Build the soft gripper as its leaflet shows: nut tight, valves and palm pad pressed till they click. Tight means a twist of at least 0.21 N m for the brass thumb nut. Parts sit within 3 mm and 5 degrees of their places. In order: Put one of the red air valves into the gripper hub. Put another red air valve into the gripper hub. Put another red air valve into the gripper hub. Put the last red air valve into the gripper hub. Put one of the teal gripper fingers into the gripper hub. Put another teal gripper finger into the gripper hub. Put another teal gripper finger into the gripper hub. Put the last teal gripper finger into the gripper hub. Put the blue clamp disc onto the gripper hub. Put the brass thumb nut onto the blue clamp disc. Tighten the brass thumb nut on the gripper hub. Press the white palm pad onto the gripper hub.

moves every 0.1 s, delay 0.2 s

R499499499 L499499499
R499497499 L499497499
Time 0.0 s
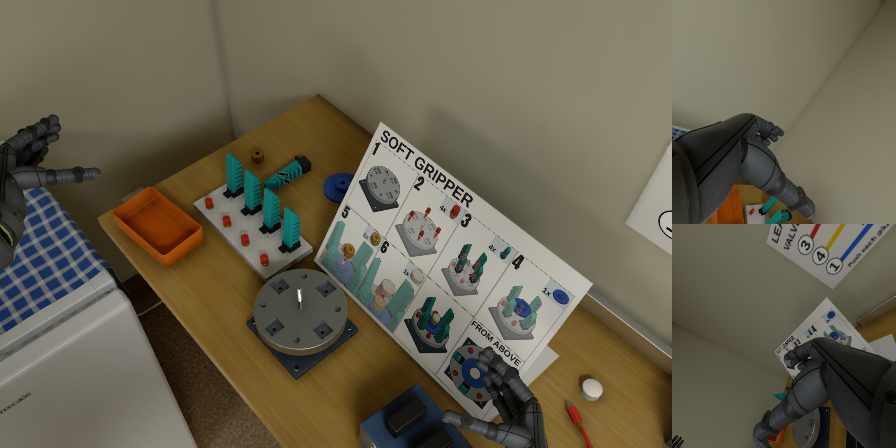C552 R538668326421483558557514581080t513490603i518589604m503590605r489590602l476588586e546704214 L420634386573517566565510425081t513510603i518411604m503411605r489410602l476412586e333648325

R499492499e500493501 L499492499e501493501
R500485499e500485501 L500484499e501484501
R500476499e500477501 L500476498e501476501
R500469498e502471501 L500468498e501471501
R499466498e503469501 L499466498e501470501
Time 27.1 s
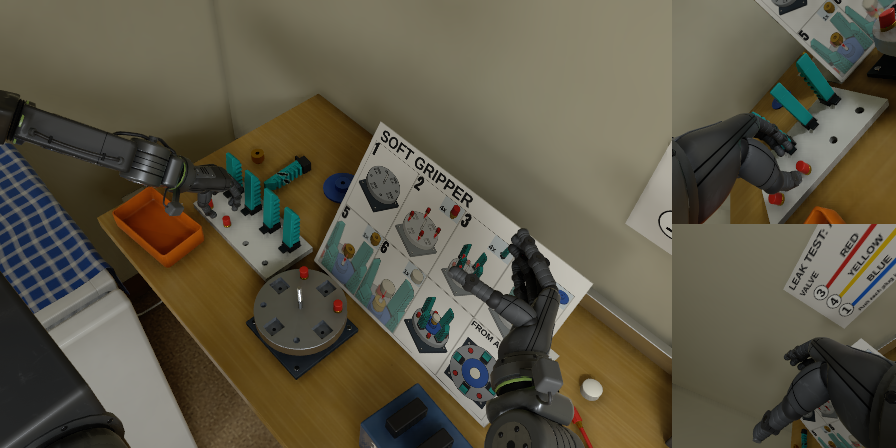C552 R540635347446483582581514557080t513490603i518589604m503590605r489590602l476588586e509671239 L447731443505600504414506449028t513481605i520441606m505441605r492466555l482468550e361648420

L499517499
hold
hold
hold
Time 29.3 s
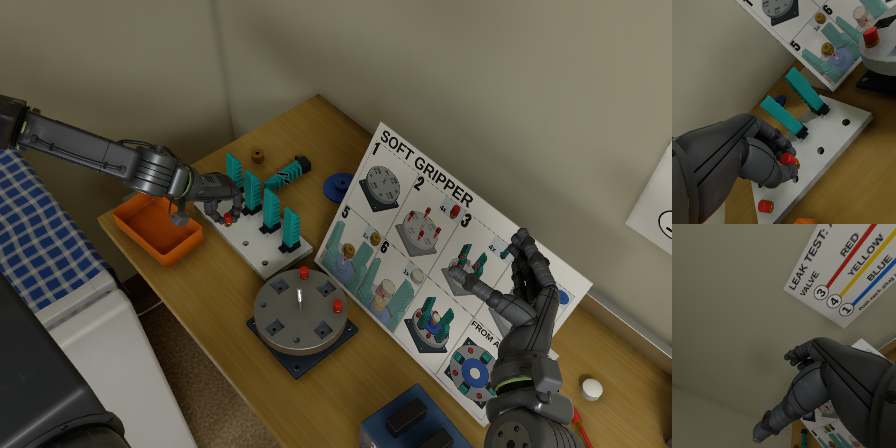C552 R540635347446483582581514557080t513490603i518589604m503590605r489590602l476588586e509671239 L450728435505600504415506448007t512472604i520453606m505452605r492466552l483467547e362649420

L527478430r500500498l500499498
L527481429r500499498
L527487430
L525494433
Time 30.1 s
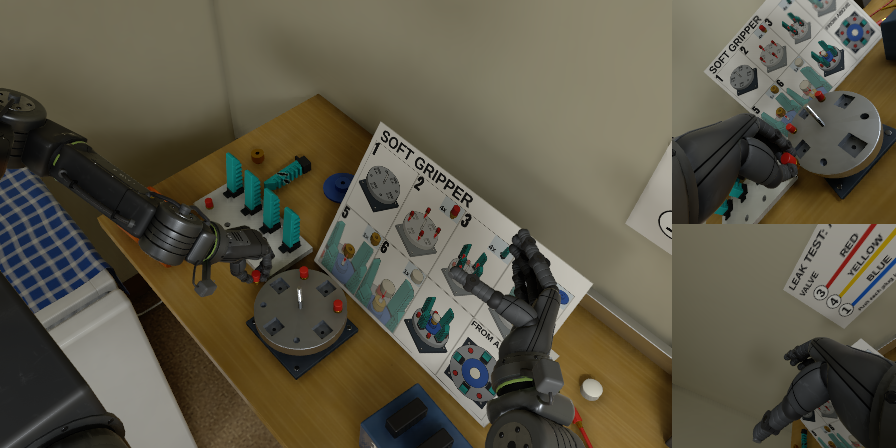C552 R540636347446483582581514557080t513490603i518589604m503590605r489590602l476588586e509671239 L468717394505600504415506448007t512472604i521453606m505452604r492466548l482466544e382659420

L499504497t503489497i498509497m500503499
Lr499499499l500499500
Li498510496
Lt503488496
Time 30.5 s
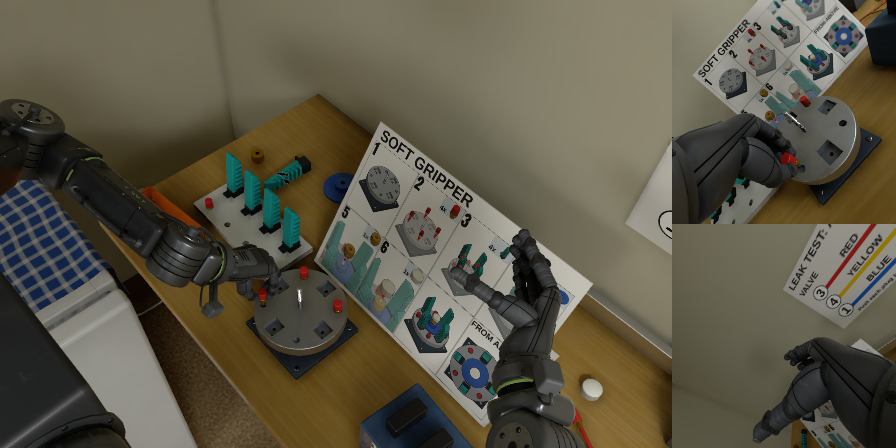C552 R540636347446483582581515557080t513490603i518589604m503590605r489590602l476588586e509671239 L470720389505600504415506448007t513472604i520452606m505452605r492465547l482465543e386662418

hold
L498501501498500499500
L497504502496500497500
L497506502496500496500
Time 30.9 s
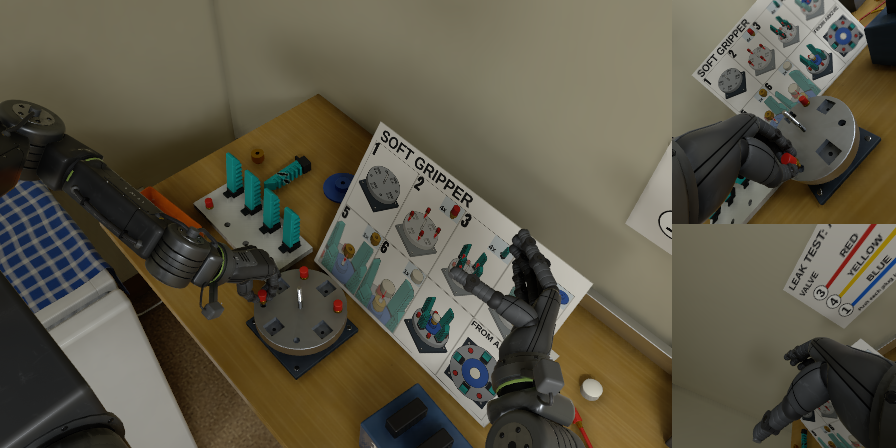C552 R540636347446483582581515557080t513490603i518589604m503590605r489590602l476588586e509671239 L470720389505600504415506448007t513472604i521453606m505452605r491464547l482465543e386662418

L497507501496500496500
L498507500
L499507500
L499507500
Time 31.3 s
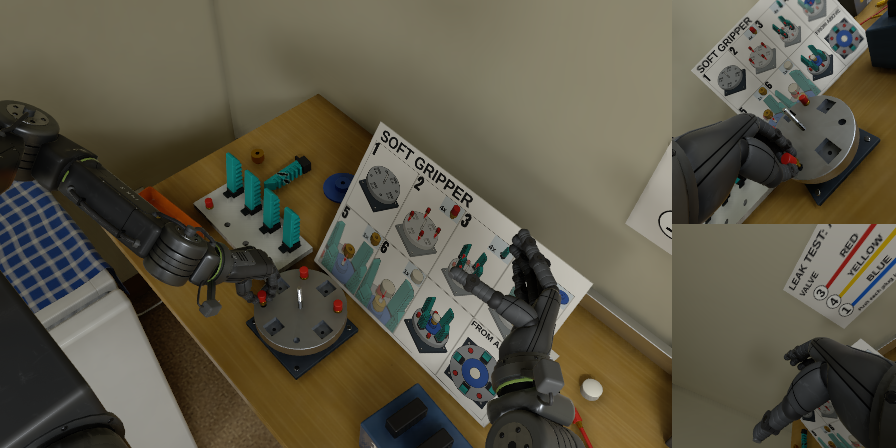C552 R540635347446483582581514557080t513490603i518589604m503590605r489590602l476588586e509671239 L469722390508600500415507448007t513472604i521453606m505452605r491464547l482465543e383663418

L499507500t503487496i497510496
L499508500t504485495i497511496m500504498
L499510500t504484494i496512495m500505498
L499511500t504483494
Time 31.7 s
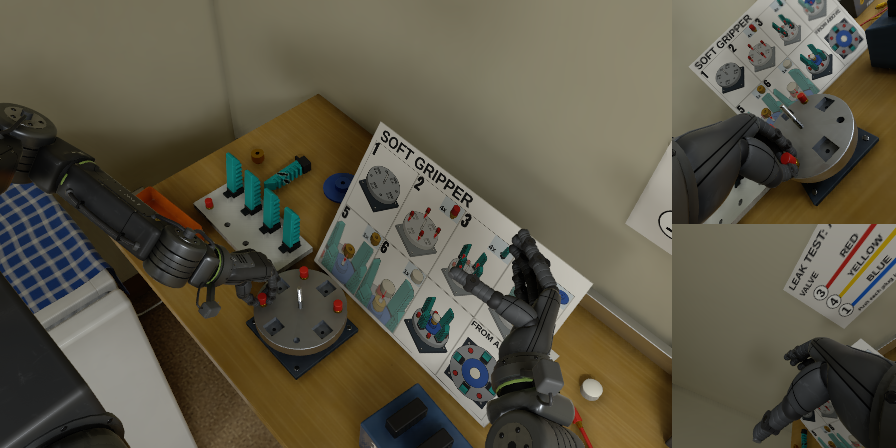C552 R540635347446483582581514557080t513490603i518589604m503590605r489590602l476588586e509671239 L469724390509600499415507448007t513472604i521453606m505452605r491464547l482465543e382663417

L499512500
hold
L498510500t501484494i499511496m500506497
hold
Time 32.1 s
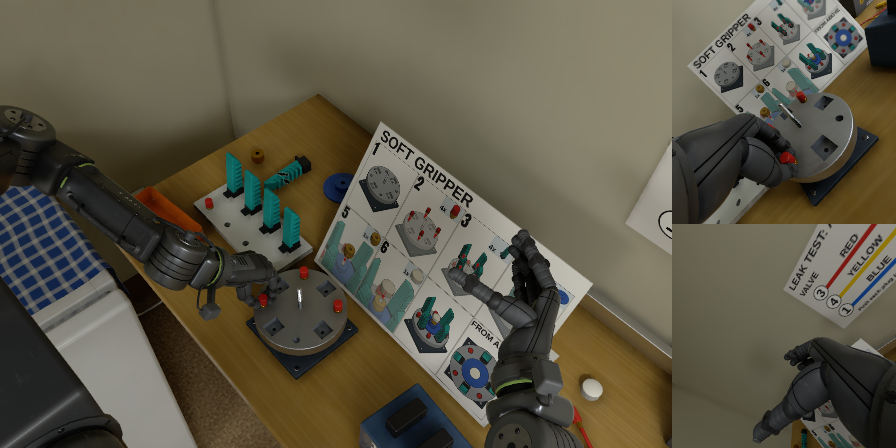C552 R540635347446483582581514557080t513490603i518589604m503590605r489590602l476588586e509671239 L470725390510600499415508448007t513471604i519452606m504452604r491464547l482465543e382664417

hold
L499503500t501492498i498505498m500503499
L499500500t500501500i499500500m500501500
L499499500i499499500m500499500
Lt500502500i499498500m500498500
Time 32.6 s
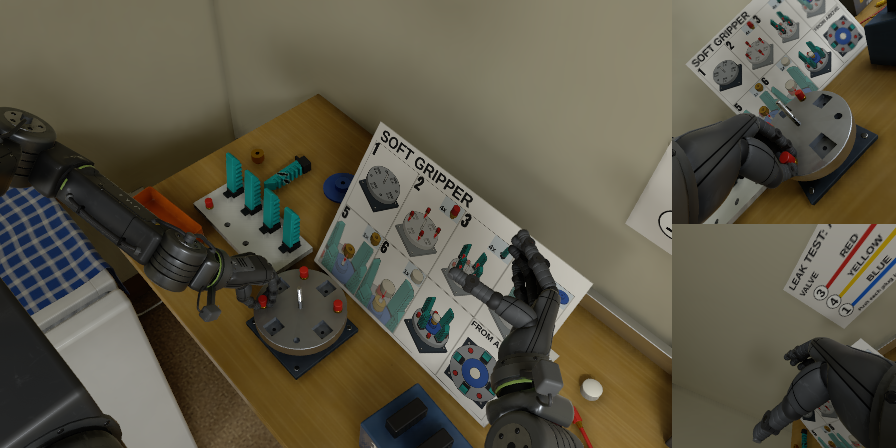C552 R540635347446483582581514557080t513490603i518589604m503590605r489590602l476588586e509671239 L469726390509600499415507448006t513471604i521453606m504452604r491464547l482465543e382665417

Lt500502500i499498500m500497500
L498498500t500502500i499497500m500497500
L498490500t500509500i499489499m500491500r500501503l500502502
L498481501i500490499l500501502
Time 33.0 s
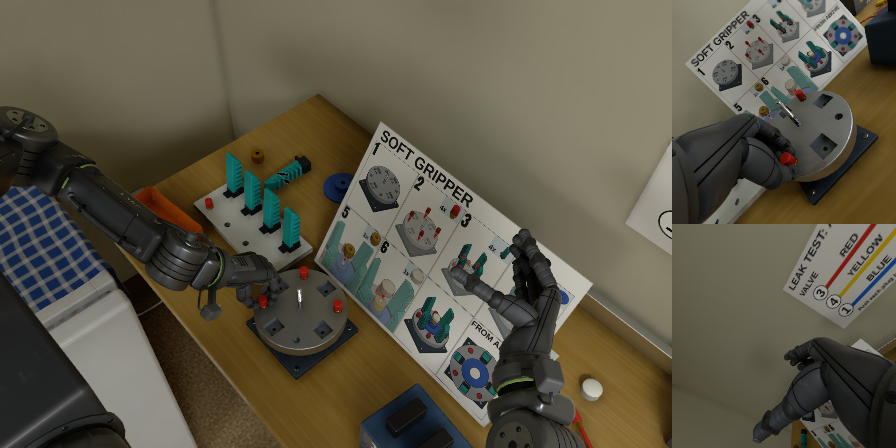C552 R541636347446483582581515557080t513490603i518589604m503590605r489590602l476588586e509671239 L469726390509600498415507448011t513474604i520450606m504450604r491464547l482465543e382664417

L495474509t500505501i500493500m501493501r500501506l501502505e494483509
L490473519t500501500r500501504l500500503e486477511
L481478536501500501500t500499500r500500503l500500502e473471512
L474485551r500500502l500500501e462468509
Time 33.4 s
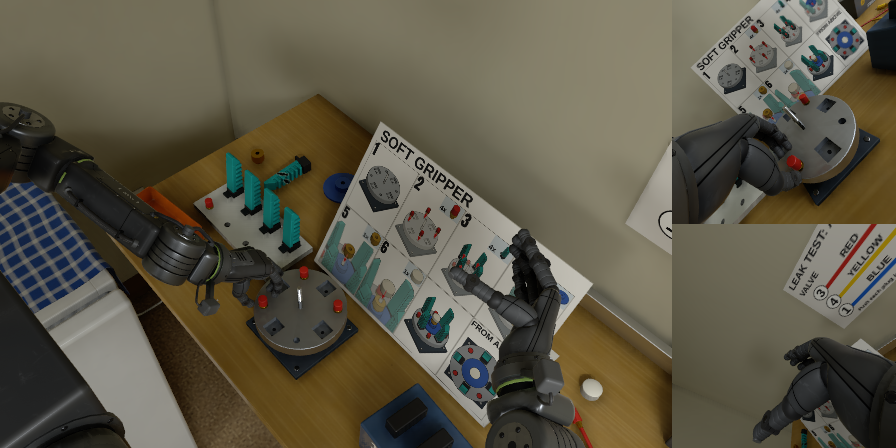C552 R540636347446483582581514557080t513490603i518589604m503590605r489590602l476588586e509671239 L469721390509600499415507448028t513482604i520440605m505442605r491465550l482466545e382662418

L469491561501500501500l500500501
L467496565501500501500r500500502l500500501
L466500566502500501500l501500501
L466503567l501500501
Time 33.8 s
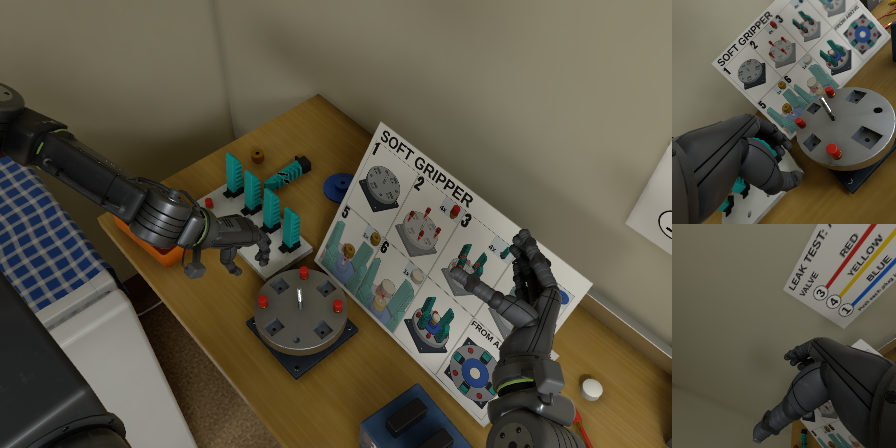C552 R541635347446483582581514557080t513490603i518589604m503590605r489590602l476588586e509671239 L462716404508600499415507448028t513481604i520440606m505440605r491466554l482467548e371653421

L466506567502500501500r500501501
L467508567
L467510566502500501500l500501501
L467514564
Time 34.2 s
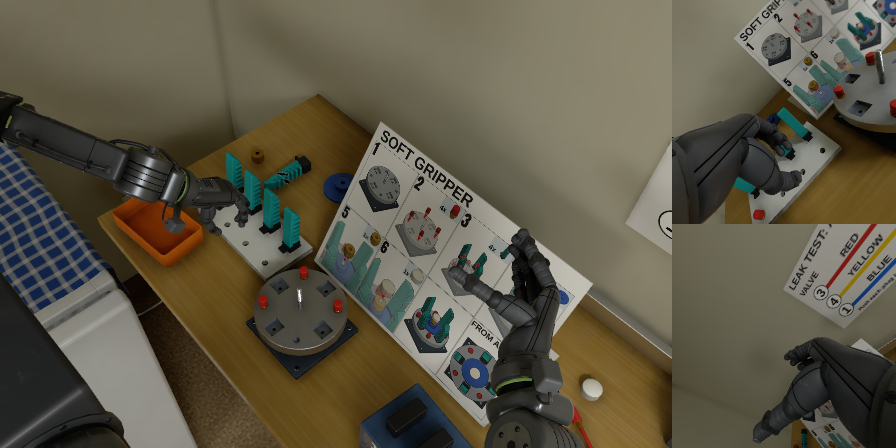C552 R540635347446483582581514557080t513490603i518589604m503590605r489590602l476588586e509671239 L452717425507600501415506448028t513481604i520440606m505440605r491466555l482467549e359645420

L469519559
L473524552502499501500e506498503
L481527536e509503503
L490526520
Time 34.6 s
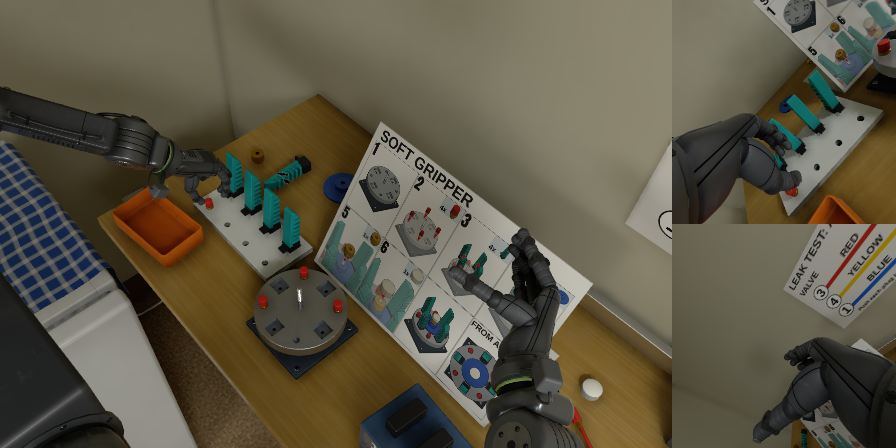C552 R540635347446483582581514557080t513490603i518589604m503590605r489590602l476588586e509671239 L442721445506600502414506449028t513481604i520440606m505440605r491467556l482467550e355642419

L496518508
L499510501
hold
hold
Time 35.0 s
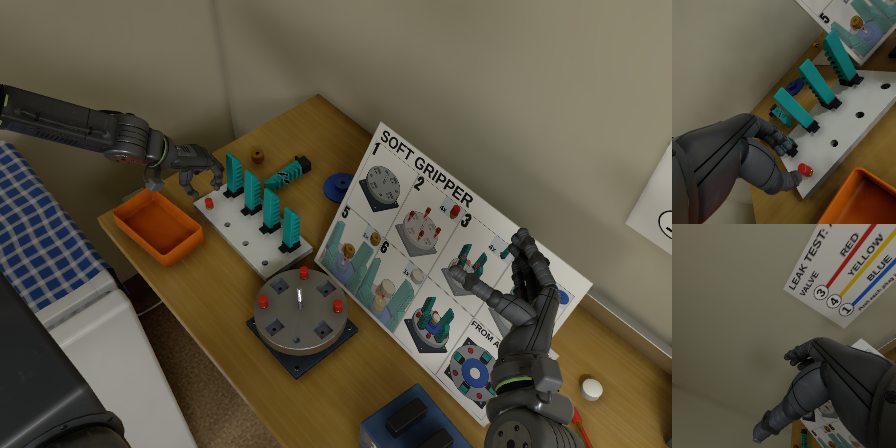C552 R540636347446483582581515557080t513490603i518589604m503590605r489590602l476588586e509671239 L437729454505600503415506448028t513481604i520440606m505440605r491467556l482468550e357643420

hold
hold
L500509500
L500518501500501500500
